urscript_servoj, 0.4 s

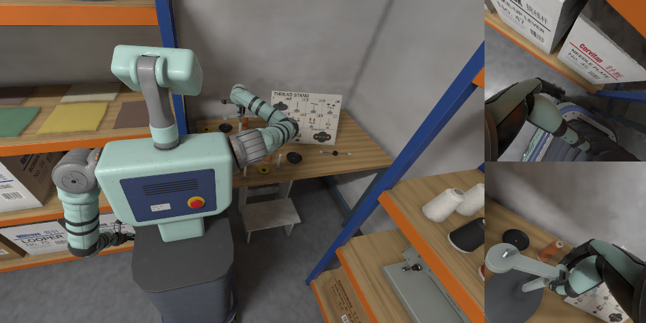R joints 51 59 -37 98 71 -104 97, 571 -332 962, -1 -2 -100, 89 -45 1, 27, tips 14 18 104, 18 58 106, 4 58 105. L joints -10 17 -5 52 94 -47 30, 195 261 505, 6 -90 -43, -42 -42 81, 81, tips 13 10 103, 18 -89 104, 3 -89 105. Torso joints 265. Base. Camera -459 -76 1657, 68 -19 -70, -21 -98 6
servoj([0.8836, 1.0332, -0.6380, 1.7168, 1.2375, -1.8121, 1.6986]) # right
rq_move(170) # right
set_thumb([0.014, 0.018, 0.104]) # right
set_index([0.018, 0.058, 0.106]) # right
set_middle([0.004, 0.058, 0.105]) # right
servoj([-0.1739, 0.3045, -0.0834, 0.9121, 1.6378, -0.8202, 0.5238]) # left
rq_move(0) # left
set_thumb([0.013, 0.010, 0.103]) # left
set_index([0.018, -0.089, 0.104]) # left
set_middle([0.003, -0.089, 0.105]) # left
set_torso([0.265])
set_base([0.000, 0.000, 0.0000])

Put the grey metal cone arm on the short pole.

servoj([0.8406, 1.0088, -0.6561, 1.6954, 1.1590, -1.7436, 1.6807]) # right
rq_move(217) # right
set_thumb([0.015, 0.031, 0.101]) # right
set_index([0.017, 0.049, 0.103]) # right
set_middle([0.004, 0.055, 0.104]) # right
set_base([0.000, 0.000, -0.0003])
